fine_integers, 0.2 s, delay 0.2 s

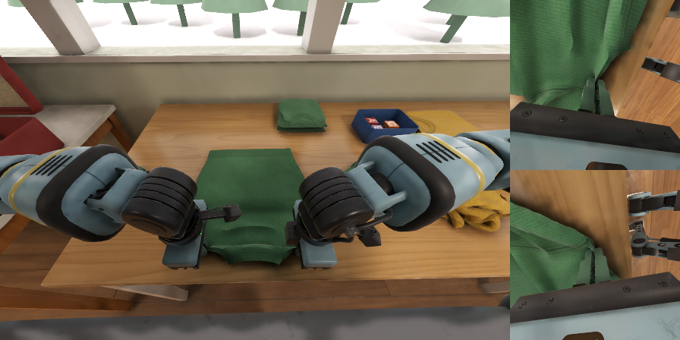R 329 -107 14, 0 0 -100, -100 2 0, 4. L 334 115 15, 0 -1 -100, -100 0 0, 4. Base. Head -1 50. Camera 217 -2 422, 65 -2 -76, -2 -100 0
32859,-10730,1423,21996,-22427,-23,363,33416,11538,1482,22220,-22150,84,383,0,0,0,-236,8663

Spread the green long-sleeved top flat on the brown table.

32758,-10821,1525,21965,-22386,-60,476,33324,11615,1469,22225,-22117,25,0,-2,2,0,-236,8663
